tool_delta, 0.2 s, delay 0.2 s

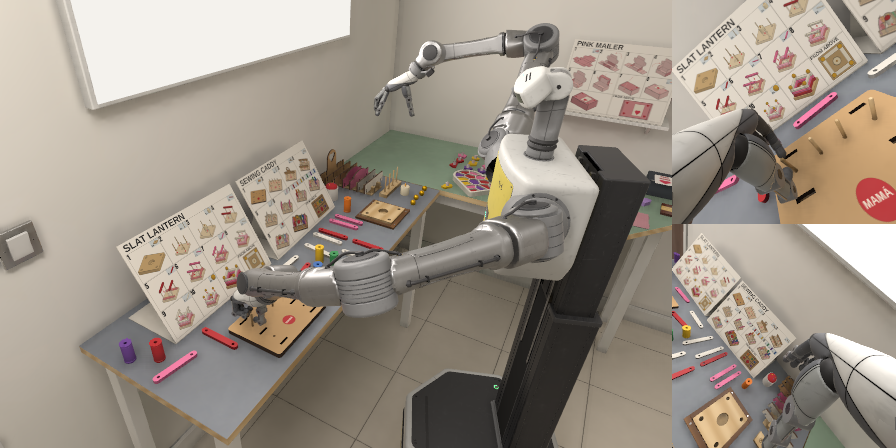R 219 503 1583, 0 100 0, -99 0 16, 104, tips 9 -10 133, 25 112 135, 7 113 135, -11 113 131. L -218 875 919, -7 100 4, 86 8 -51, 7, tips 17 -35 122, 18 -67 124, 7 -47 80, -11 -43 71. Base. Camera 1720, 1 52 85, 100 -2 0

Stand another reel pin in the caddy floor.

R500500500500500500500 L520504471t500500500i500500500m500500500r500500500 B500500500
